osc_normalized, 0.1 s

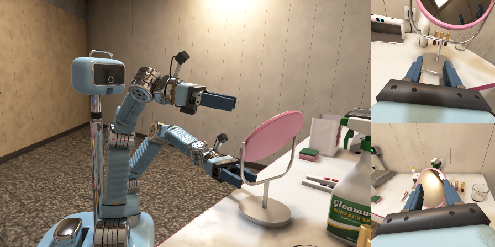R 378 -444 1181, 90 -41 -14, -41 -91 0, 50. L 463 -374 952, 45 -89 -8, -89 -45 1, 50. Camera 201 -1020 1245, 12 97 -19, 99 -12 4

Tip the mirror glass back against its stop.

[0.000, 0.000, 0.000, 0.000, 0.000, 0.000, -0.05, -0.007, 0.042, 0.003, 0.000, 0.000, 0.000, -0.06]
